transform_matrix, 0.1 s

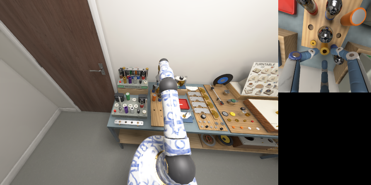R 696 -4 971, -1 -1 -100, 25 97 -1, 37, tips 0 -27 146, 23 13 146, -23 13 146. Base. Head 3 48. Camera 19 155 1614, 67 4 -74, 5 -100 0
matrix: -0.968 0.251 -0.008 0.696 0.251 0.968 -0.006 -0.004 0.006 -0.008 -1.000 0.971; gripper: 0.037; thumb: 0.000 -0.027 0.146; index: 0.023 0.013 0.146; middle: -0.023 0.013 0.146
base: 0.000 0.000 0.000
head: 0.055 0.837

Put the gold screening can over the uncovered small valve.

matrix: -0.968 0.251 0.001 0.696 0.251 0.968 -0.006 -0.004 -0.002 -0.005 -1.000 0.965; gripper: 0.038; thumb: 0.000 -0.027 0.147
